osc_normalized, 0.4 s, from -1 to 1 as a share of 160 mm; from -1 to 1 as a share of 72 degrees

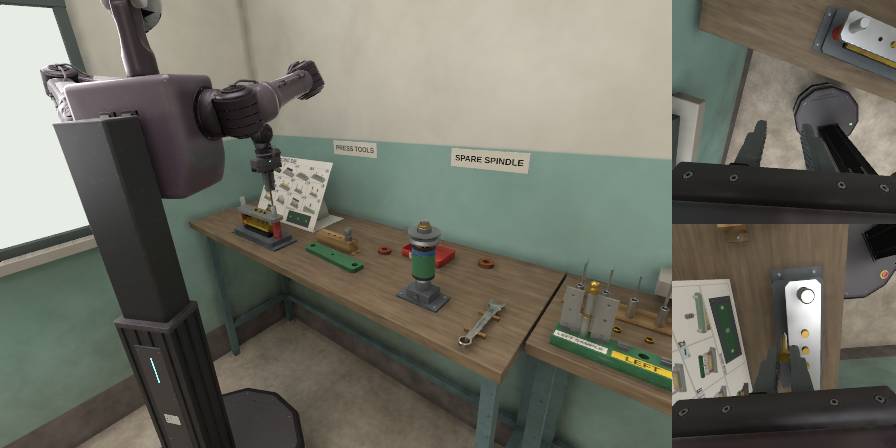R 495 -56 212, -1 0 -100, -87 49 0, 11. L 441 272 316, 0 0 -100, -27 -96 0, 38. Base. Camera -684 -657 561, 89 26 -37, 25 -97 -8

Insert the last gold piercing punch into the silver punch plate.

[0.104, 0.569, 0.074, 0.002, 0.000, -0.007, 0.99, 0.002, 0.003, -0.001, 0.000, 0.000, 0.000, 0.30, 0.000, 0.000, 0.000]
